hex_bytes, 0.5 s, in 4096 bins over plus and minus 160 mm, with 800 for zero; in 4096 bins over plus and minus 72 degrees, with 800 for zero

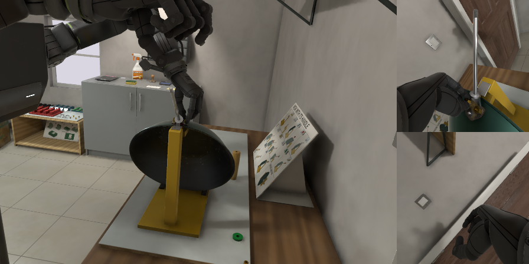R -5 29 356, 63 77 -10, 76 -64 -12, 11, tips 14 23 91, 14 56 92, 5 36 62, -8 34 55, -17 33 50. L -15 224 743, 0 100 0, -84 0 54, 0, tips 11 -34 104, 20 -48 107, 4 -39 102, -10 -39 102, -24 -41 92. Base. Camera 538, 3 33 94, 100 -8 0

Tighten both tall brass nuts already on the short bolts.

806801800800800800DDB8008008008008008008008008008008008008008008007FC7F180780D7FB9B6FFF80E7FB7F87F880E7FB800800800800800800800800800800800800
